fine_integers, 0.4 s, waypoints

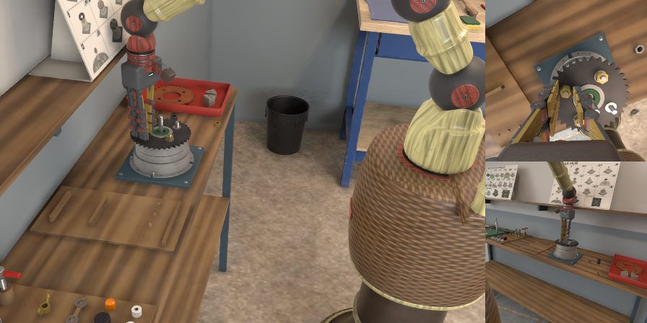R 723 17 123, 0 -1 -100, -41 -91 0, 24. Base. Camera 373 1166 800, 7 -84 -54, -99 -12 6
72283,1746,12329,30686,-6496,46,2422,0,0,0

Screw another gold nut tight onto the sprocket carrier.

72320,1617,12334,30327,8062,68,2425,-7,4,-3
